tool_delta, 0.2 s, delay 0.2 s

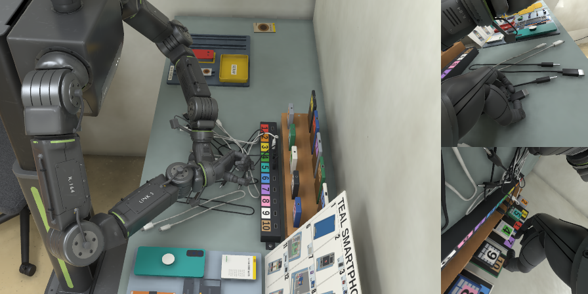R 91 1004 903, 97 14 -22, 22 0 98, 13, tips 14 21 91, 14 58 91, 5 37 63, -9 34 55, -18 32 50. L -77 1111 974, -37 91 -19, -44 0 90, 9, tips 15 -24 90, 15 -54 91, 5 -37 62, -8 -34 56, -18 -33 50. Base. Camera 1109, 0 71 71, 100 0 0

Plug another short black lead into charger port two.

R500500500500500500501t500499500i500500500m500500500r500500500l500500500 L499500501500500500495t499499500i500504500m500500500r500500500l500500500 B500500500
